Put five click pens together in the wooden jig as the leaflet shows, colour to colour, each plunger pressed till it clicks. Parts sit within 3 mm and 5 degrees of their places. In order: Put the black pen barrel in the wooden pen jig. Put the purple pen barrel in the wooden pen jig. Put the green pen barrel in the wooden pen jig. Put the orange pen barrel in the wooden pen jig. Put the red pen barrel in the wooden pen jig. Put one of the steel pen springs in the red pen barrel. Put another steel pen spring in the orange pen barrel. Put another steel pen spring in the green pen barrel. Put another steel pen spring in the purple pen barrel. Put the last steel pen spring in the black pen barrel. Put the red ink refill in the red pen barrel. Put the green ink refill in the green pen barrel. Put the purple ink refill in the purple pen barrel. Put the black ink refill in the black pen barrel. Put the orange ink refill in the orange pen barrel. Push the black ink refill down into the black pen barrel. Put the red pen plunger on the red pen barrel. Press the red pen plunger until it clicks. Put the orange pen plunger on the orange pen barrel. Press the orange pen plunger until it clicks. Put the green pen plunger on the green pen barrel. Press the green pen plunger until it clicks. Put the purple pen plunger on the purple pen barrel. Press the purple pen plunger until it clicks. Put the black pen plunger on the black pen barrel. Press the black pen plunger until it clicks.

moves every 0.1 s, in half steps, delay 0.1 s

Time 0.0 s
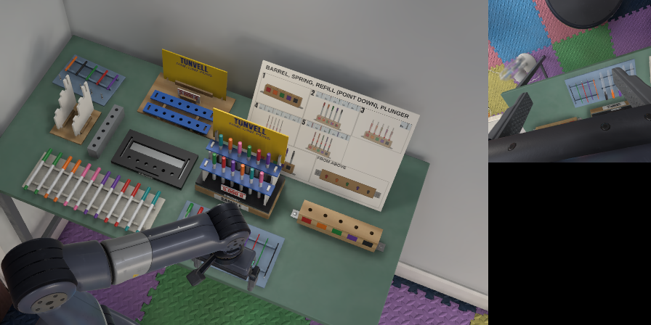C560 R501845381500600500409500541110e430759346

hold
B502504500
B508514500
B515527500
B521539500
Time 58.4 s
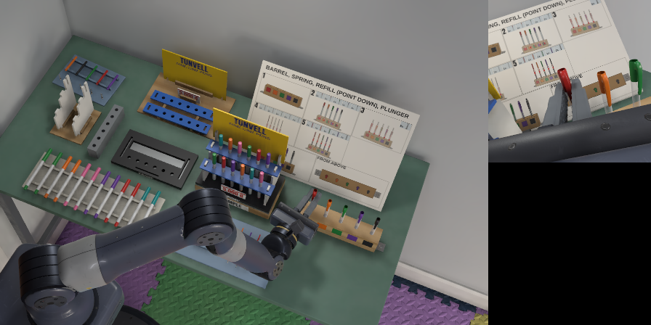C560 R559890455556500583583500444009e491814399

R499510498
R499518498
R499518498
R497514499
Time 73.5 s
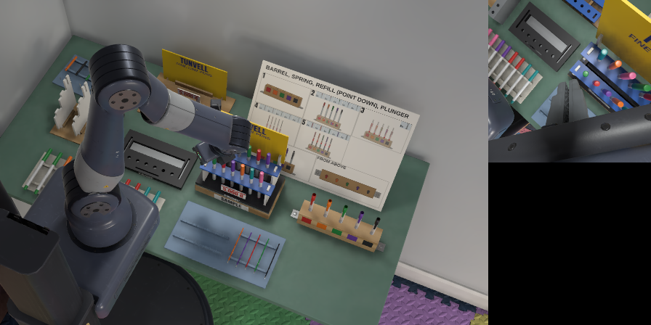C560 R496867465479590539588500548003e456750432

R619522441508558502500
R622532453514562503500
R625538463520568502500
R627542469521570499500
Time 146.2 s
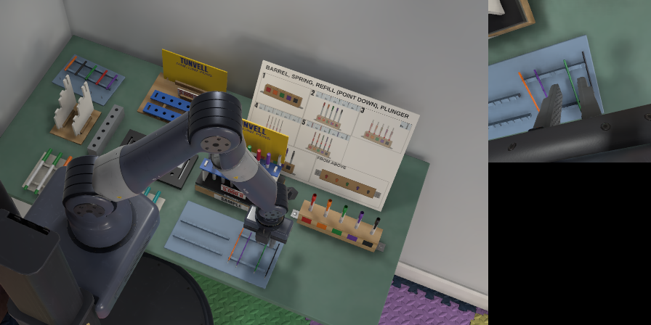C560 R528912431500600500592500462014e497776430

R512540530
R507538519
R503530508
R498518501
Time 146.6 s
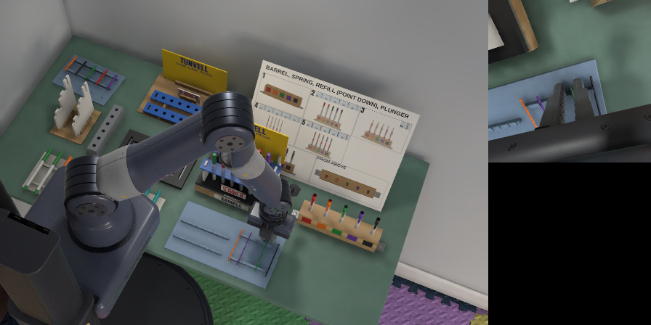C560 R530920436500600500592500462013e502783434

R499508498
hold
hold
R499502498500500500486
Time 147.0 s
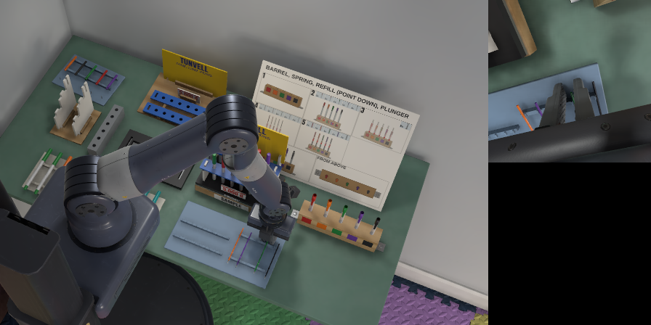C560 R530921436500600500592500462013e503783433

hold
hold
hold
hold
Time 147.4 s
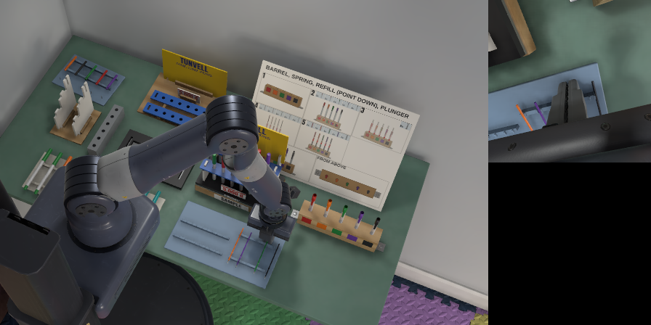C560 R530921436500600500592500462001e503783433

hold
R500484500
R500464500502500499500
R510442501510502496500
R523428500521506492500
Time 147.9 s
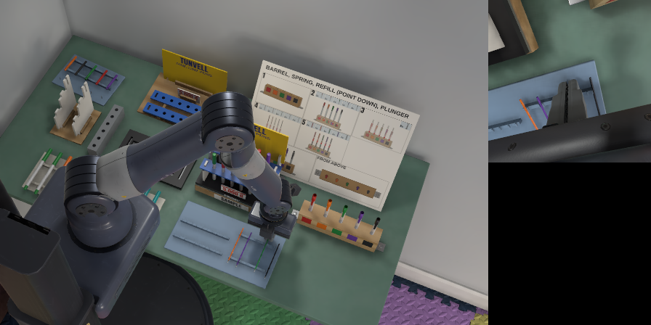C560 R531914436501600503592500461001e499778432

R538412497533508484500
R553402498544510480500
R562404502549508477500
R569410505551504476500
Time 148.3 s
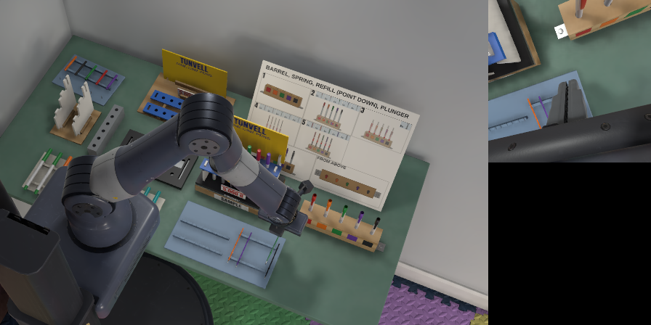C560 R544892436518592536589500455001e489768421

R572414507551500476500
R572420507550496474500
R565434507545496477500
R558444506542496481500
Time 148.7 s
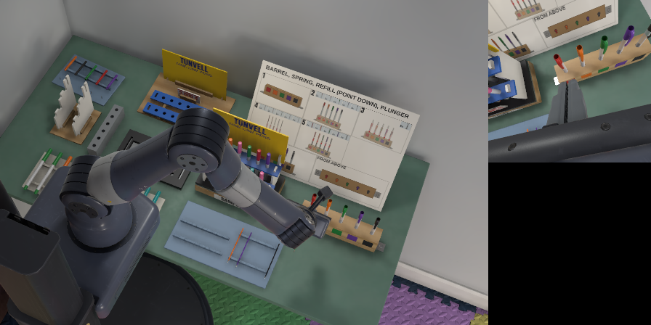C560 R557877437530572562590500456001e489769413

R555444509542494481500
R557438509547494478500
R556442510552494477500
R548448510555494478500
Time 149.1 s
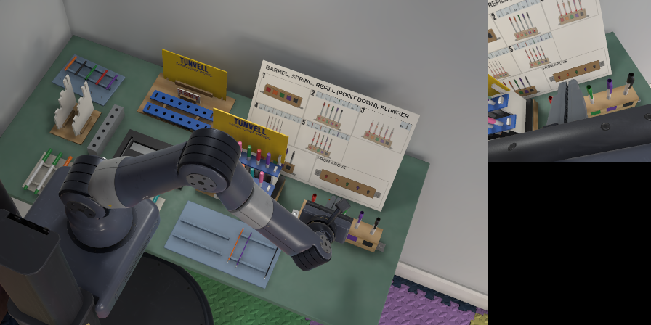C560 R570864439536542583592500460001e495777406

R531462512553496479500
R517474513548498479500
R512490519537500484500
R511500529525500491500
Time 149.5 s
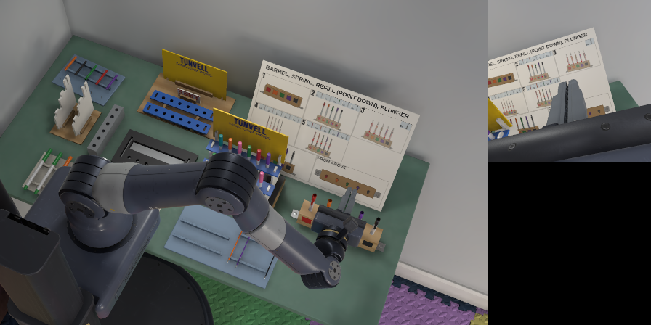C560 R576858441538506592592499462001e503789403

R508506532514500496500
R506506529
R503504517
hold
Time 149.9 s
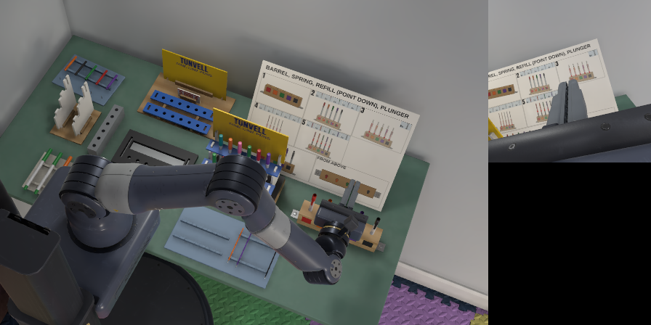C560 R578859446538500592592500462001e506792406

hold
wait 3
R497498502
hold
hold
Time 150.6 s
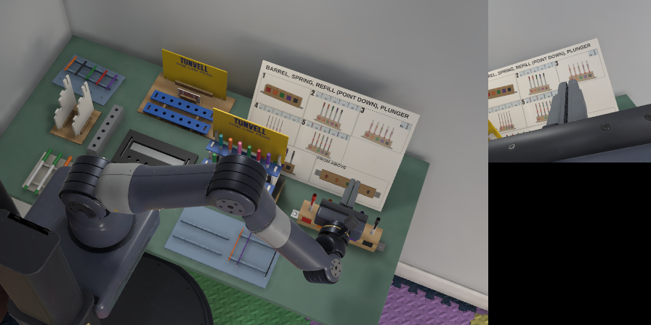C560 R577859447538500592592500462001e506792406

hold
R498510501
R498524501
R498540501
R500550500
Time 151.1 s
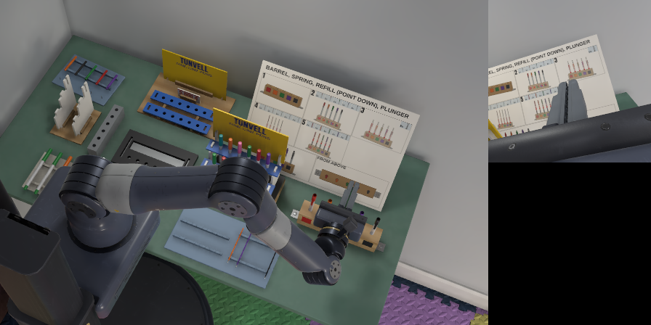C560 R577864447538500592592500462001e508796405

R500564500
R498568501
R498562501
R498552501
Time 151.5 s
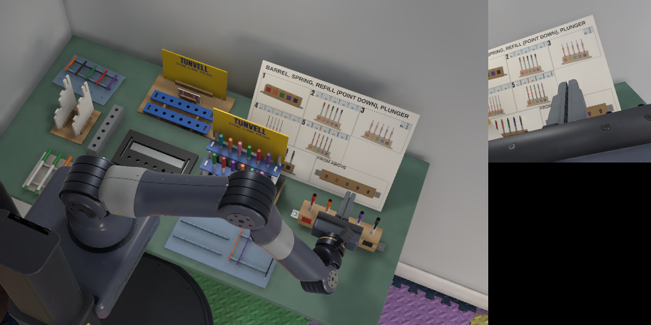C560 R578878447538499592592500462001e513807404

R498536501
R497522499
R497510499
hold
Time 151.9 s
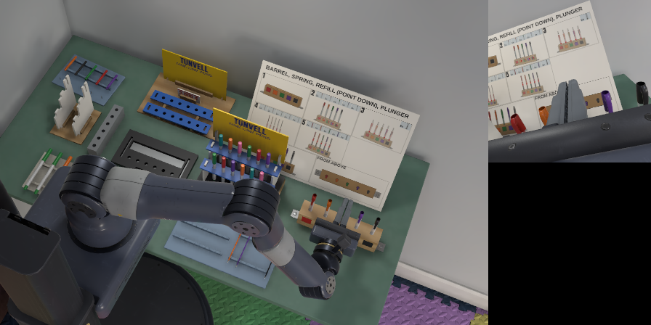C560 R578884446538500592592500462001e514812404

hold
hold
hold
hold
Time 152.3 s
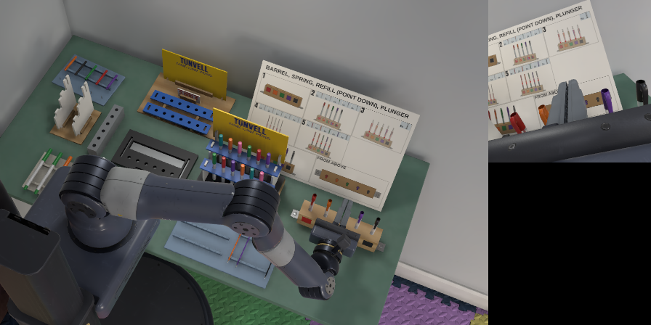C560 R578884446538500592592500462001e514812404

R498498501500500500512
hold
hold
hold
hold
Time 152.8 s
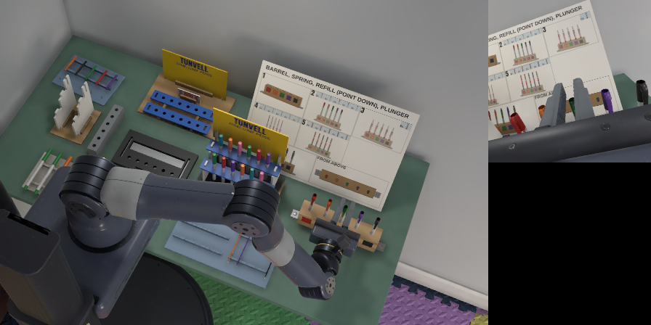C560 R578884446538500592592500462013e514812404

R493496488
R485492472497500499511
R483492461488500503500
R481496462474500511500
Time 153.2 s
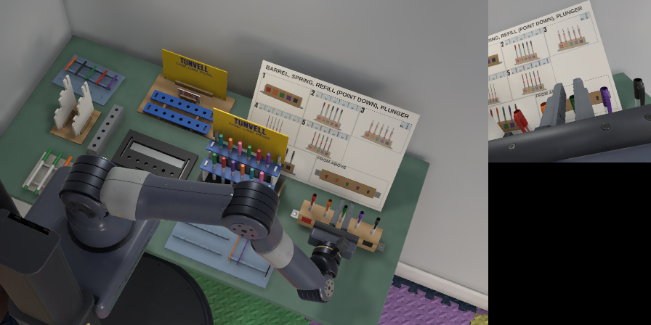C560 R576883442538501592592500462020e512809400

R484502470461502517500
R488508481453502519500
R485516491450502522500
R474518492448504523500
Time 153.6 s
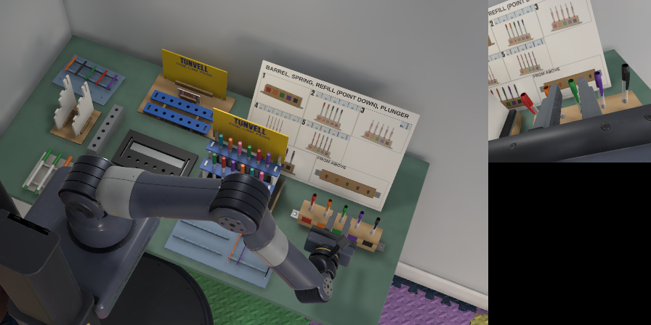C560 R573885437537533587592500461024e506794402

R458522493448504523500
R444528492448504523500
R433532494449504524500
R426534494453506522500
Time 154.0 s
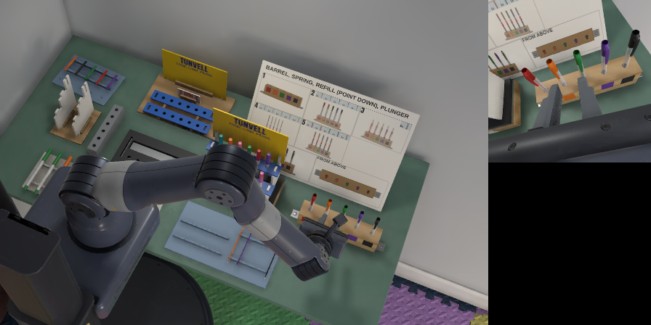C560 R563891435531569566591500457024e498780410

R421534495458506519500
R418534497460504520500
R409536497458502524500
R396540496455500526500
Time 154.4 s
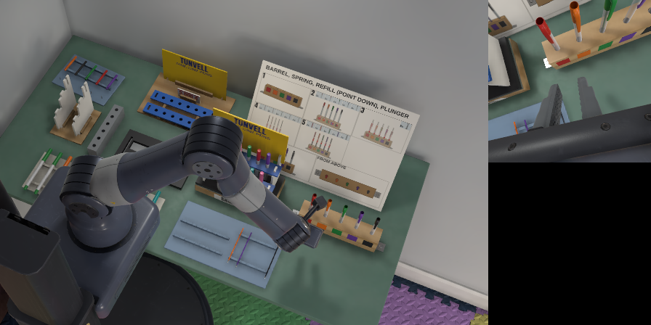C560 R546898434521589540589500454024e493772418

R388544498454496524500
R387544499454490521500
R407534501464488518500
R434522501477490512500
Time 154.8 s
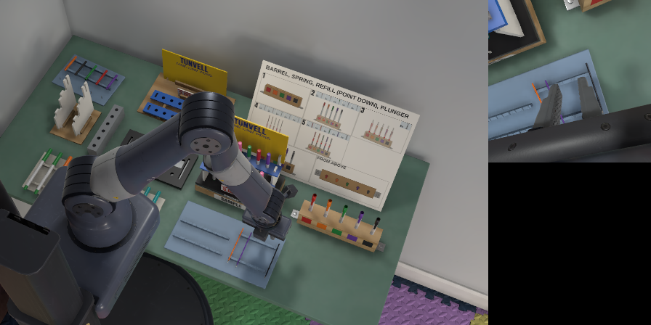C560 R521908433503600506591499459024e492770429

R462512500487494506500
R484506501
hold
hold
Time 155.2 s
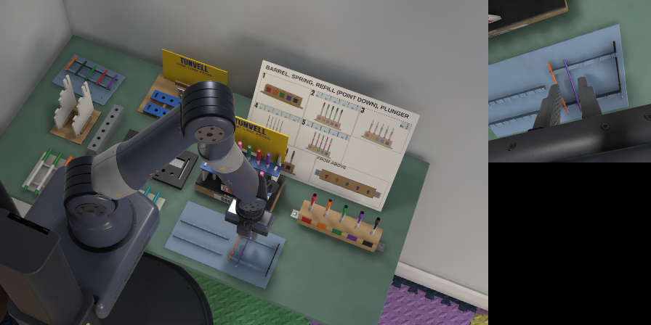C560 R516910433501600500592499462024e492771431

hold
R503512512499500503489
R510524527
R513534532
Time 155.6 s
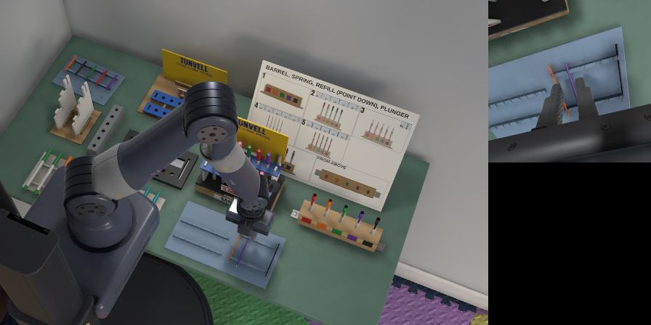C560 R517913436499600500592500462013e494773434

R511540529
R506538517
R501530506
R500518500
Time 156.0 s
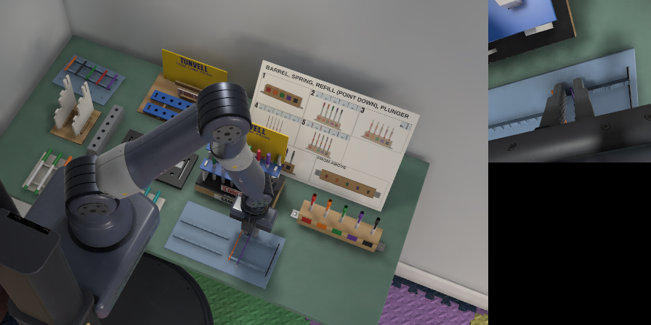C560 R519920440499600500592500462013e500780437

R499508498
hold
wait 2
R498500501500500500487
hold
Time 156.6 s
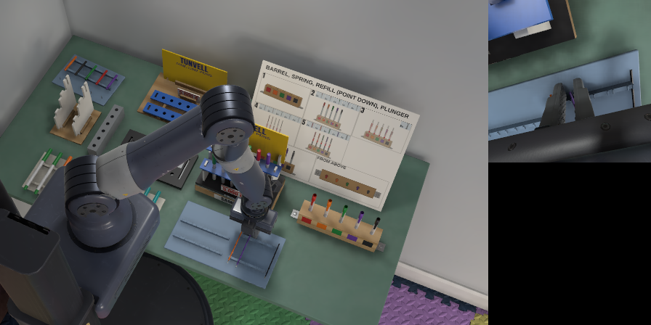C560 R519922440500600500592500462013e501781437

hold
hold
hold
hold
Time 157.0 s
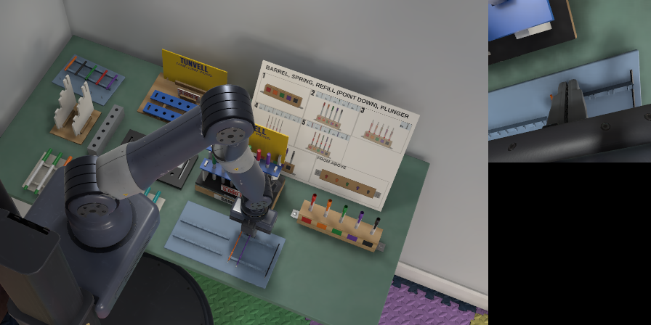C560 R519922440500600500592500462001e501781437

R499482498
R502460499502500499500
R513438502509504495500
R526424500518510491500
R548412498529512487500
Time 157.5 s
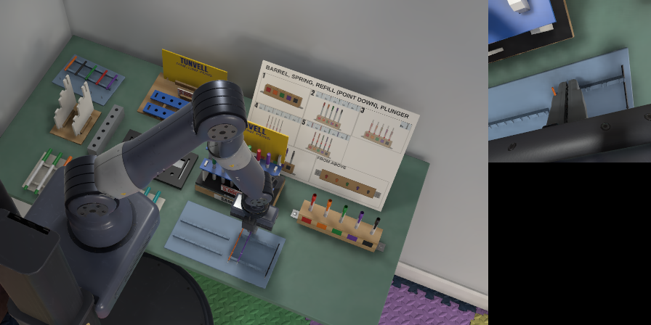C560 R521912440502600504592500460001e493771433

R567406498541510482500
R586412499547506478500
R597420497550500474500
R603424495551496473500
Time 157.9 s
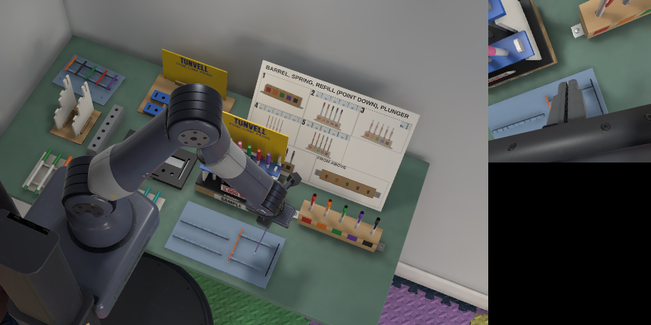C560 R537892440517592534589500454001e485765421

R600430495551494476500
R588440495544494480500
R572452495538494481500
R573450497541494482500
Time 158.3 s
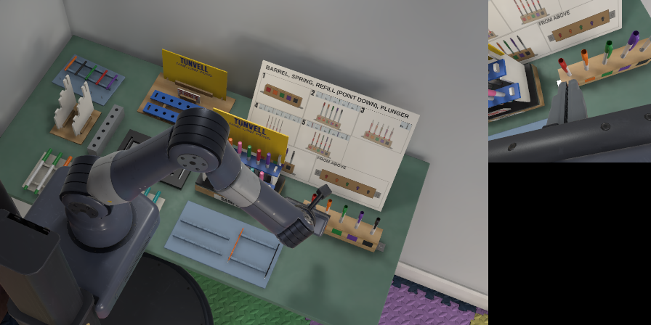C560 R559877439530569566591500458001e490770412

R584442495548492479500
R590438494552492477500
R583442493552494477500
R568450496555498478500
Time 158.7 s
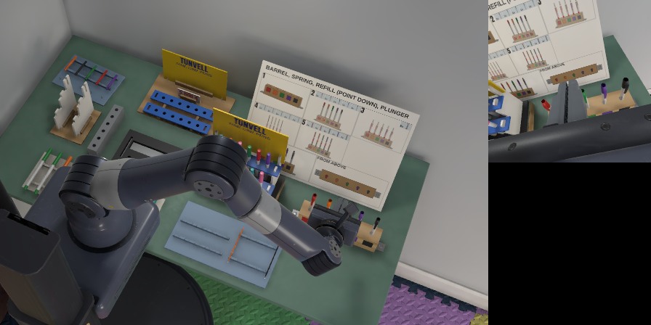C560 R576865437534540585593500463001e500784404

R548462501554502481500
R529480513543504483500
R517494524529504489500
R510504531514502496500
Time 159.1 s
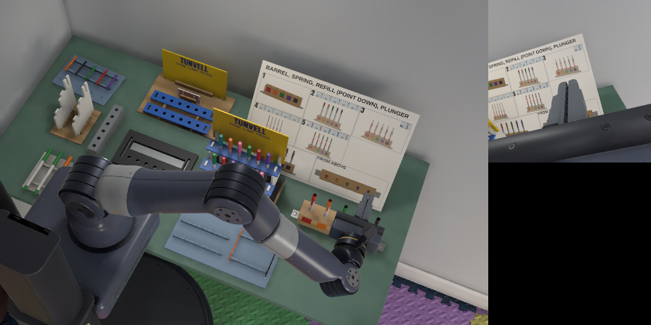C560 R585858438538504592593500462001e507796402

R508506528
R503504517502500499500
hold
R498500501
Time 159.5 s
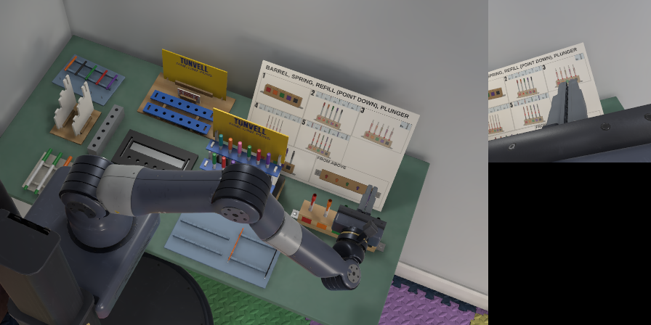C560 R587859443538500592592500462001e509798404

hold
R498502501
R497510502
R497522502
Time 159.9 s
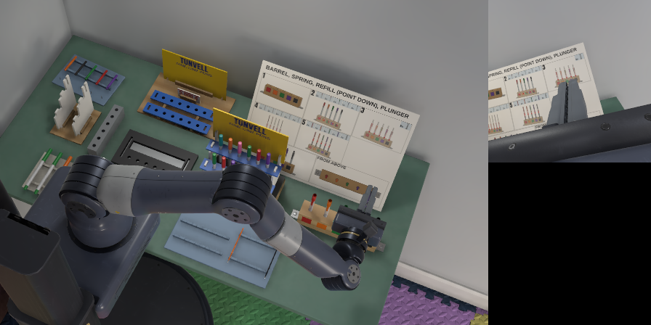C560 R587860443538500592592500462001e509799404

R498538501
R498552501
R498564501
R498570501
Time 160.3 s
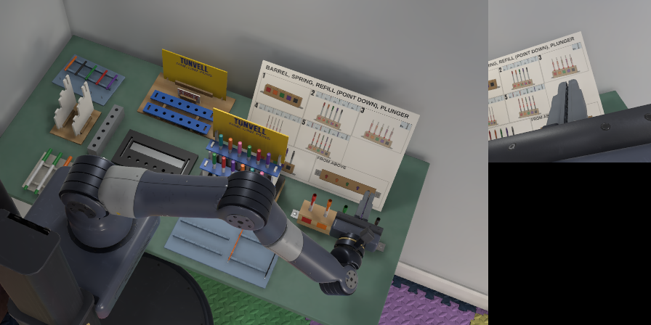C560 R587873443538500592592500462001e512807403

R500564500
R499552498
R497538499
R497524502
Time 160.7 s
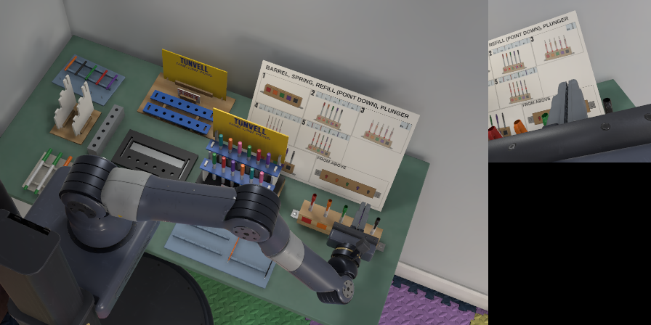C560 R587883442538500592592500462001e515817402

R498510501
hold
hold
hold
R498498501500500500512
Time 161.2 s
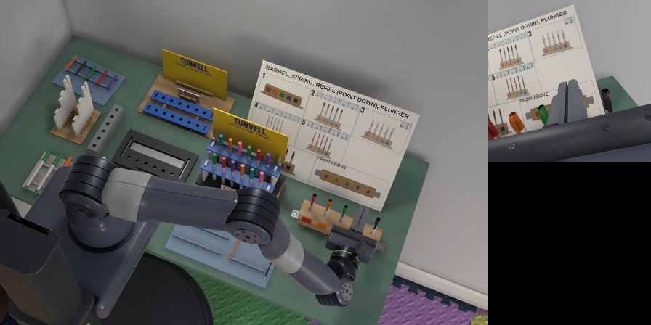C560 R587884442538500592592500462001e515818402

hold
hold
hold
R494496490
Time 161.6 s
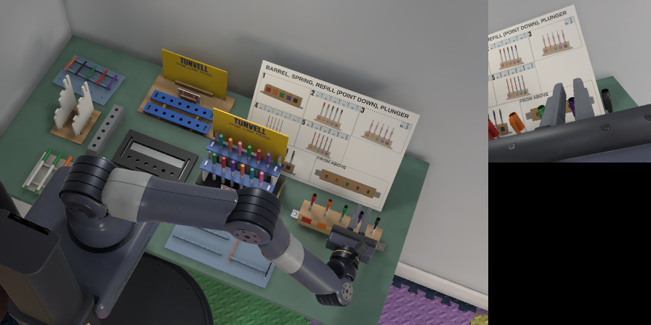C560 R587884442538500592592500462013e515818402

R485490472
R476492458489500505511
R468500456471502511500
R460512466458504516500
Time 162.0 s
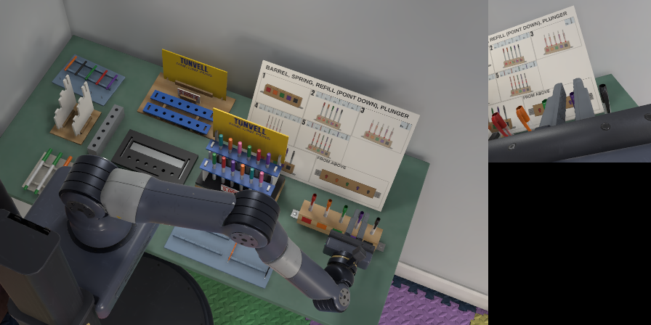C560 R584884436538506592592500461018e512811398

R456524482450504522500
R457532491446502524500
R461530494451502523500
R461528494453502522500
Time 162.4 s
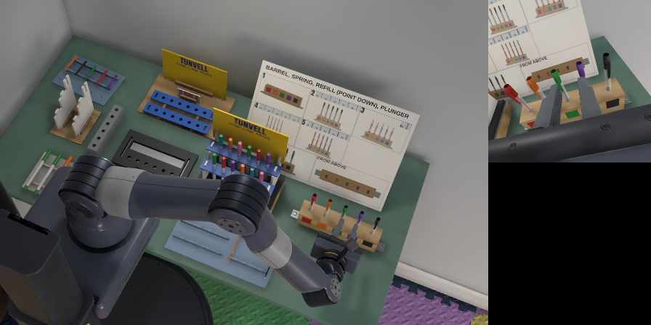C560 R575889432537544582591500459024e506794401

R459528495453502522500
R452528494450502522500
R444532492446500524500
R433536490446500526500
